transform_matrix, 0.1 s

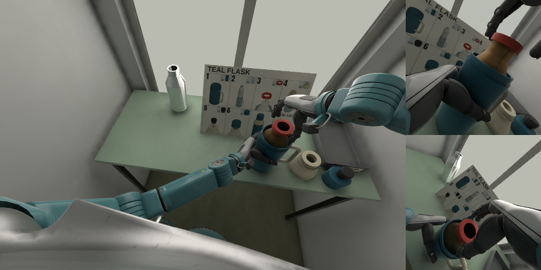R 488 -141 250, 0 0 -100, 88 47 0, 80, tips 15 -1 124, 23 94 125, 7 94 125. L 479 -147 111, 22 -93 -30, -97 -23 -1, 96, tips 16 0 126, 21 -116 116, 5 -114 123. Camera 133 18 642, 55 14 -83, 25 -97 0
right matrix: -0.469 0.883 0.000 0.488 0.883 0.469 -0.002 -0.141 -0.002 -0.001 -1.000 0.250; gripper: 0.080; thumb: 0.015 -0.001 0.124; index: 0.023 0.094 0.125; middle: 0.007 0.094 0.125
left matrix: 0.064 -0.974 0.219 0.479 -0.298 -0.229 -0.927 -0.147 0.952 -0.006 -0.305 0.111; gripper: 0.096; thumb: 0.016 0.000 0.126; index: 0.021 -0.116 0.116; middle: 0.005 -0.114 0.123

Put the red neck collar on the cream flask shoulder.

right matrix: -0.470 0.883 0.004 0.488 0.883 0.470 0.000 -0.142 -0.002 0.003 -1.000 0.248
left matrix: 0.069 -0.973 0.219 0.479 -0.302 -0.229 -0.925 -0.147 0.951 -0.003 -0.310 0.108; gripper: 0.085; thumb: 0.015 -0.049 0.122; index: 0.021 -0.102 0.121; middle: 0.004 -0.082 0.125
